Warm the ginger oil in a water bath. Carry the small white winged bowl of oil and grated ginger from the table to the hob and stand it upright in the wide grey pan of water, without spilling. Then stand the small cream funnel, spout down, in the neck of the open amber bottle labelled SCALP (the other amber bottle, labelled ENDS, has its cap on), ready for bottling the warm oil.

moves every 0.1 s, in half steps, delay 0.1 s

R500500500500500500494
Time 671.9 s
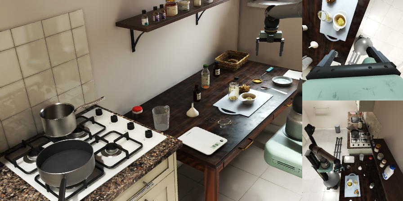C528 R647682698501600501596500472110e672608612

R498514503502504501500
R496534510504510505489
R494558517505518510500
R492578525509526512489
R488590530512530515500
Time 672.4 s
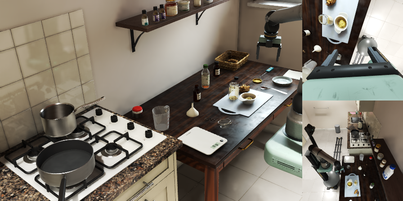C528 R646691701496600505592506462082e675609614

R488594530511532516489
R491596530511532516500
R490596531514532516488
R488594530514532516500
R491594530511532516490
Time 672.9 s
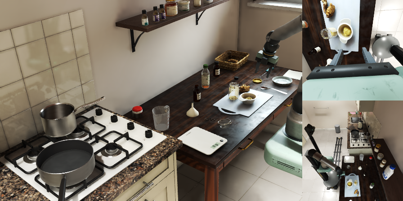C528 R643718709485597518575523438059e683613626

R493592531511532516500
R491588530512530515495
R493574524512526512500
R496554518508518510500
R498530511504510505500
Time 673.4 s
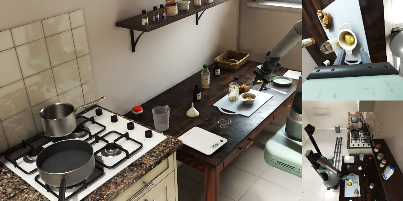C528 R641741717479593532552538424044e682620642

hold
hold
hold
R500504500500502500494
R500528504
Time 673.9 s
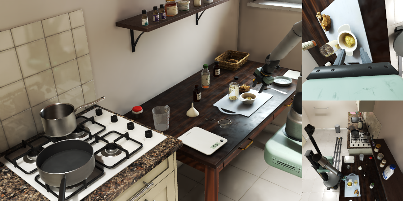C528 R641743718479592533549539422044e680621645

R499552506500500500495
R496558510
R495554509
R495548509
R494540510500500500497
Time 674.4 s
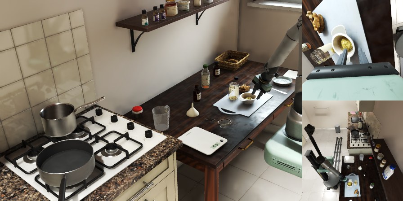C528 R640756720479592533549539422033e676626654

R494534510
R494528510
R496516507
hold
hold
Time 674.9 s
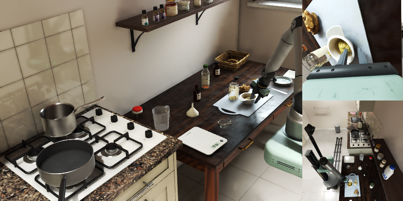C528 R638764722479592533549539422030e671631661

R500500500500500500470
R500500500
hold
hold
hold
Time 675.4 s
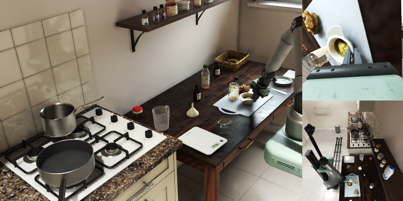C528 R638764722479592533549539422009e671632661

hold
hold
hold
R500478500
R500454500
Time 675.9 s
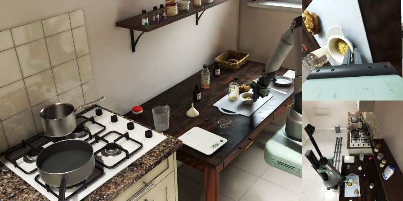C528 R638763722479592533549539422009e671632661

R500428500
R496410500
R482400496500498500500
R459404494500494500500
R431426490502490501500
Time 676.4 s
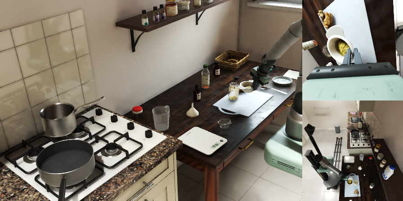C528 R636741721479592533550539423009e678623648

R411448485502488501500
R396468483500486500500
R390480480500484500500
R391486478500484500500
R394484475499486502500
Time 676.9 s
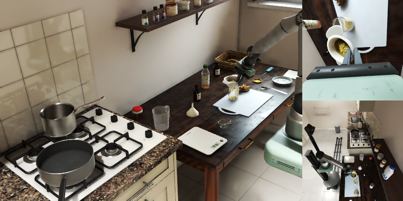C528 R609730717475592530560539430009e669619644

R393482472501486503500
R394482466502484501500
R397478461500484500500
R401476456500486500500
R404474450502486501500
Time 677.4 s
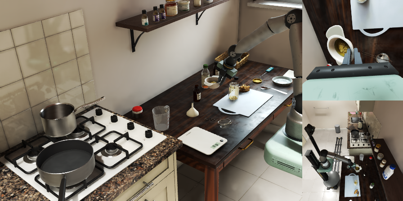C528 R581725708471592526569539439009e657619646

R404472446501486503500
R408472444499486502500
R411470443500486500500
R412468437500486500500
R415468432501486503500
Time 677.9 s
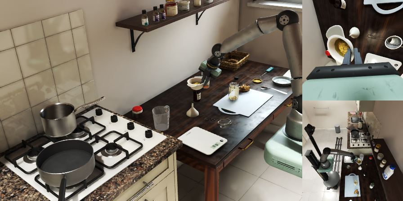C528 R555717692468592522576539449009e646619644

R421468430501488503500
R424464428500488500500
R427464425500486500500
R429464421500486500500
R432460419500488500500
